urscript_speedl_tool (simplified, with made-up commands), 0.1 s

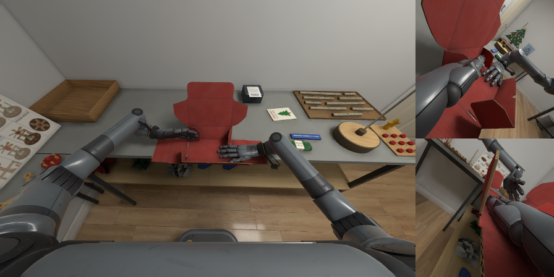R 140 640 360, -41 91 3, -91 -42 7, 29, tips 57 103 74, 33 143 96, 6 153 101, -22 144 97. L -122 519 366, 60 23 -76, -75 -14 -64, 28, tips 57 -103 74, 33 -143 96, 6 -152 102, -22 -144 98. Base. Head 0 52. Camera 1370, 0 78 62, 100 0 0

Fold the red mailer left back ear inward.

right: speedl(in_tool([0.000, 0.000, 0.000, 0.00, 0.00, 0.00]), a=5)
right: rq_move(218)
right: set_thumb([0.000, 0.000, 0.000])
right: set_index([0.000, 0.000, 0.000])
right: set_middle([0.000, 0.000, 0.000])
right: set_ring([0.000, 0.000, 0.000])
left: speedl(in_tool([0.000, 0.000, 0.000, 0.00, 0.00, 0.00]), a=5)
left: rq_move(180)
left: set_thumb([0.000, 0.000, 0.000])
left: set_index([0.000, 0.000, 0.000])
left: set_middle([0.000, 0.000, 0.000])
left: set_ring([0.000, 0.000, 0.000])
set_base([0.000, 0.000, 0.00])
set_head([0.00, 0.00])
